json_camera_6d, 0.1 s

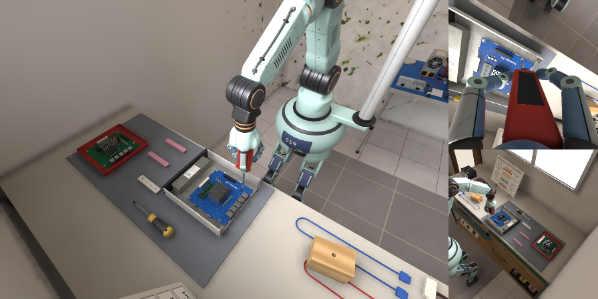R 66 40 721, 5 70 71, 76 43 -48, 42, tips 0 -26 146, 29 16 146, -23 15 146. Base. Camera 703, -3 -69 -72
{"arm": {"position": [0.066, 0.040, 0.721], "rotation": [0.643, -0.569, 0.513, 0.764, 0.428, -0.483], "gripper": 0.042, "thumb": [0.000, -0.026, 0.146], "index": [0.029, 0.016, 0.146], "middle": [-0.023, 0.015, 0.146]}, "base": [0.000, 0.000, 0.000]}

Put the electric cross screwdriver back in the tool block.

{"arm": {"position": [0.067, 0.045, 0.728], "rotation": [0.656, -0.566, 0.500, 0.752, 0.434, -0.495], "gripper": 0.027, "thumb": [0.002, -0.010, 0.139], "index": [-0.007, 0.006, 0.129], "middle": [-0.002, 0.002, 0.136]}, "base": [0.000, 0.000, 0.000]}
